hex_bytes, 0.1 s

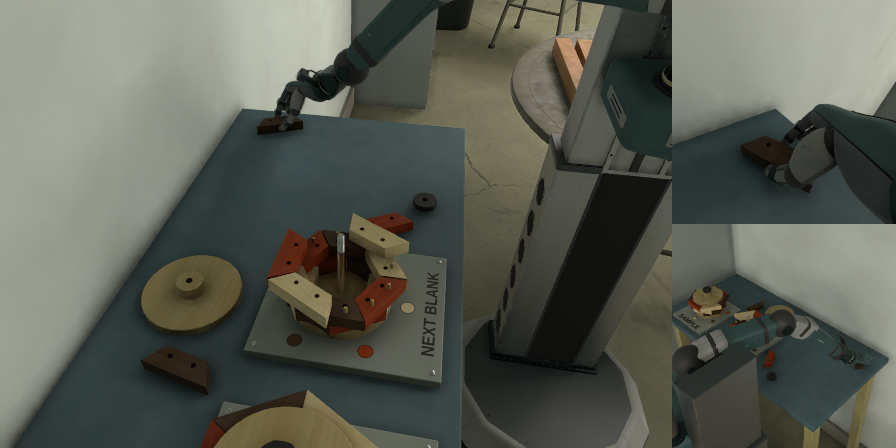R -138 613 1057, -54 81 -22, -37 0 93, 17, tips 15 24 124, 15 69 125, 7 44 70. Base. Camera 631, -1 66 75, 100 1 0

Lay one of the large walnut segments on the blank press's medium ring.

80D8027EF800800800FB68008008008008008008008077EF800800800
